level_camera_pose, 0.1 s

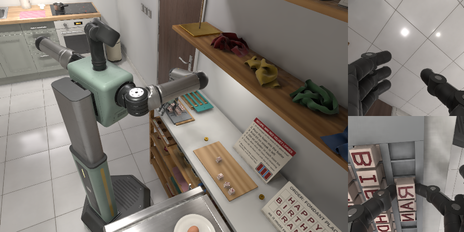R 42 1033 1258, -4 100 6, -90 0 -44, 19, tips 0 -19 144, 23 77 145, 0 17 146, -23 78 145. L -727 1109 1554, -1 100 -1, -87 0 49, 40, tips 0 29 145, 23 -28 147, 0 -28 147, -23 -28 147. Base. Camera 1104, 4 66 75, 100 -6 0
R510758565496600506410500456019t500500500i500500500m500500500r500500500 L318777639499600499413500549040t500500500i500500500m500500500r500500500 B500500500

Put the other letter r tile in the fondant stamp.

R510759565495600499410495456019t500499500i500501500m500501500r500501500 Li500501500m500501500r500501500
